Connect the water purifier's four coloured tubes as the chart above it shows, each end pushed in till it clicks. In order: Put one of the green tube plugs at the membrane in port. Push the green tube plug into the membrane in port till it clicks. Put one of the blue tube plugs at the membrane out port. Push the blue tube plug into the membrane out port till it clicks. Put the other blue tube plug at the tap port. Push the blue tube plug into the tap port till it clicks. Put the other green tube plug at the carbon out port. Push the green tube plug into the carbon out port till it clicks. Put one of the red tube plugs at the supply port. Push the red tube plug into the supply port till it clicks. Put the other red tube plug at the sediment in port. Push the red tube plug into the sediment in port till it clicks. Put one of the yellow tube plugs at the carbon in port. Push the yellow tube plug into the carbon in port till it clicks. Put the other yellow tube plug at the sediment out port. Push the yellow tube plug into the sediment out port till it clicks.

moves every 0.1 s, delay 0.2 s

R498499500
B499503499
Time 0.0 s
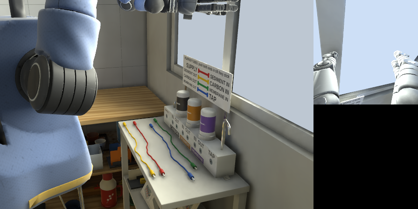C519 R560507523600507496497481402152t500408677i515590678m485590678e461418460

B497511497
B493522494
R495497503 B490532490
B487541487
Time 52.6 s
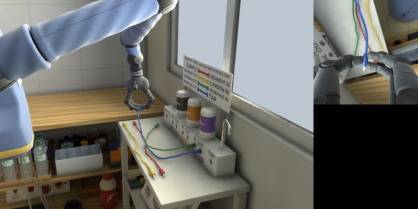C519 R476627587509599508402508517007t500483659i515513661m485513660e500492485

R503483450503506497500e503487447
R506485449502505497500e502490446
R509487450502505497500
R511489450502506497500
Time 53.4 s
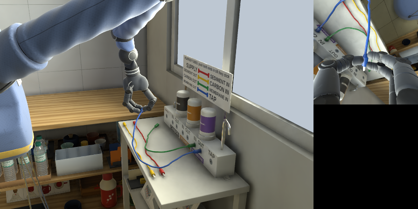C519 R482615546520597515407514534007t500483659i515513661m485513660e500486442

R519498453501513501500e492513443
R521502453499519504500e492513450
R523505455498522506500e493517455
R524508456499522506500e491519456
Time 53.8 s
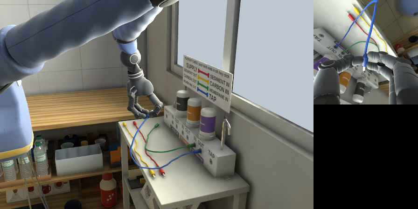C519 R490613524524596516413514548007t500483659i515513661m485513660e497489415

R526510456499522506500e491521459
R527514459498520506500e493522465
R529520465498517506500e496522474
R531527472498513506500e500524483
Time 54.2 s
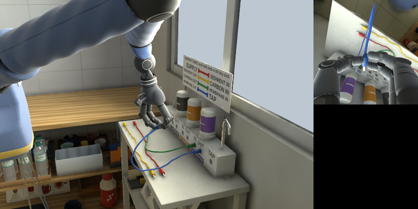C519 R503618501517598508435506576007t500483659i515513661m485513660e492499392

R532532479498511506500e504523492
R533536487498510505500e509521504
R532537495498509505500e513520512
R530537503499509505500e515518519
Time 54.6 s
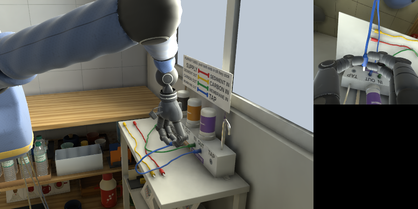C519 R515629490509600503450502586007t500483659i515513661m485513660e492506387

R527532507499507504500e516522521
R524524508499505502500e514528514
R520515508500503500500
R517508506
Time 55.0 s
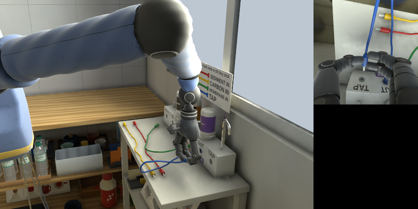C519 R528645490500600500461500592007t500483659i515513661m485513660e499514395

R511501505
R503499503500500499500
R500498501
hold
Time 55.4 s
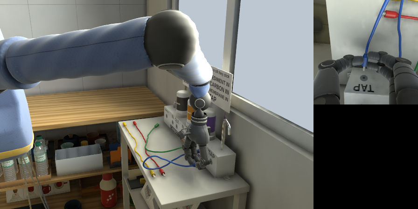C519 R536650492499600500464500593007t500483659i515513661m485513660e502520399

hold
hold
hold
R498497501
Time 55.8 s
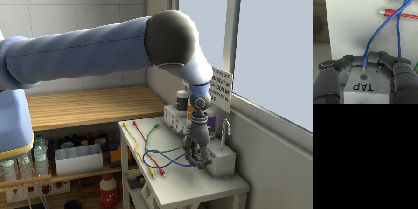C519 R536650492500600500464500593007t500483659i515513661m485513660e502520399

hold
hold
hold
hold
